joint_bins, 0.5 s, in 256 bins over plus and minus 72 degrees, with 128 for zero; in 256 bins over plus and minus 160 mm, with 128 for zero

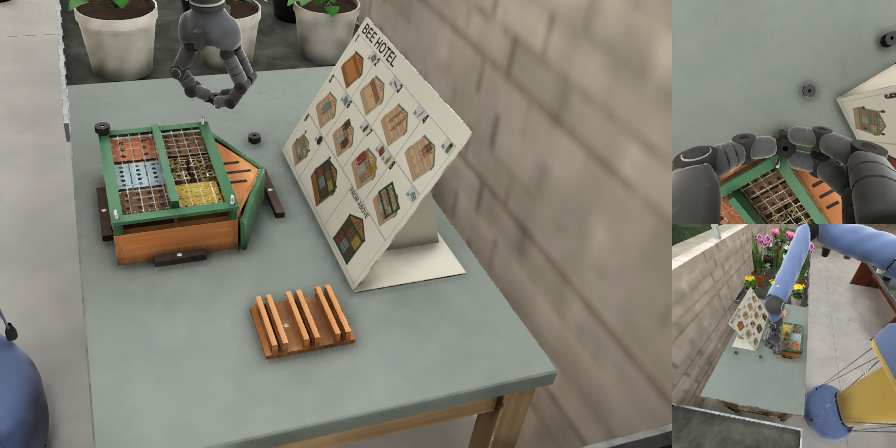R joints 98 40 -128 112 -57 -8 -158, 674 -246 112, 4 -1 -100, 73 -69 4, 11, tips 0 -19 158, 15 14 159, -15 15 160. Torso joints 907. Base. Camera 281 -1409 754, 40 69 -60, 89 -45 7

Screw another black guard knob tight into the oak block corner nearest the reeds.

126 139 131 136 124 121 117 0 128 125 130 128 130 129 128 130 129 128 128 128 128
